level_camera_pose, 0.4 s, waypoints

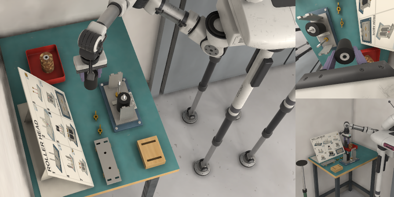R -71 1505 922, 0 100 0, -95 0 -32, 51. Camera 1701, 8 87 48, 100 -9 0
R482876481500600500405500468051

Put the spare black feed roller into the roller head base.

R504870484500600500405500468041
